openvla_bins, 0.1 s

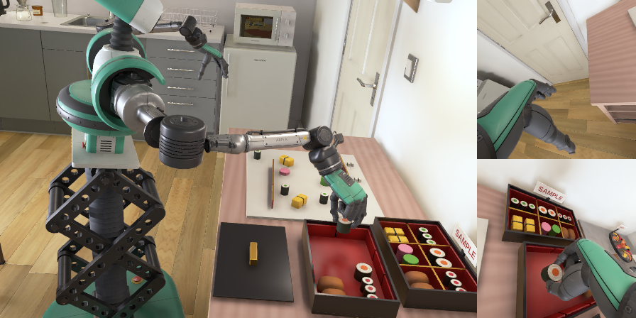R 266 153 1112, -7 90 43, 82 30 -49, 18, tips 15 23 124, 15 69 125, 7 44 68, -10 41 61, -21 40 55. L -103 -331 1794, -7 90 43, -87 16 -46, 96, tips 15 12 123, 21 -106 124, 4 -106 125, -13 -107 122, -28 -104 102. Base. Camera 689, 7 -90 -43

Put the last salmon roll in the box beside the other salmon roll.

134 134 115 127 137 133 10 128 128 128 128 128 128 128 128 128 128 128 128 128 128 128 128 128 128 128 128 128 255 128 128 128 128 128 128 128 128 128 128 128 128 128 128 128 128 128 128
